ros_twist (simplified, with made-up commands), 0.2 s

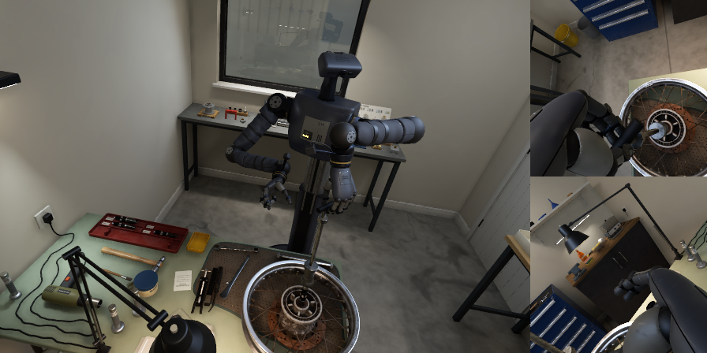R 500 45 443, 57 78 -26, 81 -59 0, 75, tips 15 2 124, 24 92 126, 6 92 125, -10 41 65, -22 39 59. L 623 252 616, -21 -27 -94, -58 -74 34, 9, tips 18 -38 123, 20 -64 125, 4 -60 125, -12 -54 120, -28 -58 110. Base. Camera 1359 403 1157, -75 -38 -54, -51 85 11

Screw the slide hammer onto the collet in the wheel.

right_twist: {linear: {x: 0.000, y: 0.000, z: 0.000}, angular: {x: 0.00, y: 0.00, z: 0.00}}
right_gripper: {position: 0.075}
right_thumb: {thumb_x: 0.000, thumb_y: 0.000, thumb_z: 0.000}
right_index: {index_x: 0.000, index_y: 0.000, index_z: 0.000}
right_middle: {middle_x: 0.000, middle_y: 0.000, middle_z: 0.000}
right_ring: {ring_x: 0.000, ring_y: 0.000, ring_z: 0.000}
right_little: {little_x: 0.000, little_y: 0.000, little_z: 0.000}
left_twist: {linear: {x: -0.002, y: -0.003, z: 0.000}, angular: {x: 0.01, y: 0.00, z: -1.15}}
left_gripper: {position: 0.000}
left_thumb: {thumb_x: -0.007, thumb_y: -0.004, thumb_z: -0.003}
left_index: {index_x: 0.000, index_y: 0.000, index_z: 0.000}
left_middle: {middle_x: 0.000, middle_y: 0.000, middle_z: 0.000}
left_ring: {ring_x: 0.000, ring_y: 0.000, ring_z: 0.000}
left_little: {little_x: 0.000, little_y: 0.000, little_z: 0.000}
cmd_vel: {linear: {x: 0.000, y: 0.000}, angular: {z: 0.00}}
